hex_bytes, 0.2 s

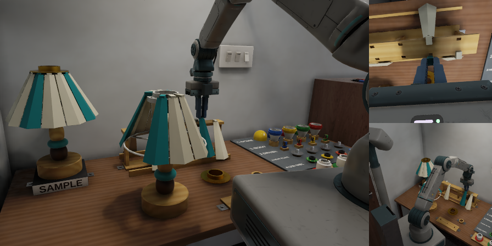R 65 210 893, 0 100 1, 91 -1 42, 11. Base. Camera 1157, 1 26 96, 100 -2 0

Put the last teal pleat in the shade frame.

78D7BF680800801771EC6800800800
